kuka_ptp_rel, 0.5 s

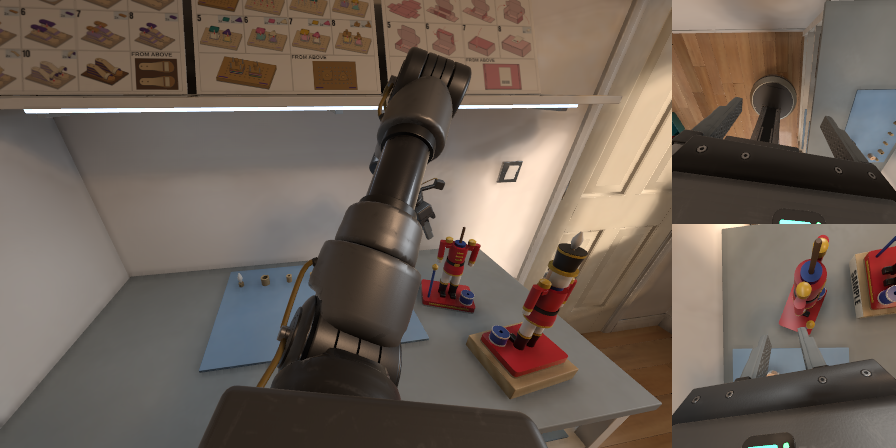R joints 24 137 -99 92 -45 17 33, -151 -795 251, -45 -19 -87, -41 91 1, 39. L joints 160 -12 -138 77 -27 80 -163, 457 -24 504, 0 0 -100, 0 -100 0, 110. Torso joints 711. Base. Head -85 28. Camera 59 -91 636, 8 -88 -47, -100 -9 0

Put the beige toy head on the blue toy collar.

R: PTP_REL {A1 4.66, A2 -4.73, A3 -1.66, A4 4.67, A5 15.05, A6 -8.75, A7 -24.49}
R: GRIP(55.3)
L: PTP_REL {A1 -0.09, A2 -0.06, A3 -0.06, A4 -0.11, A5 0.02, A6 0.03, A7 -0.03}
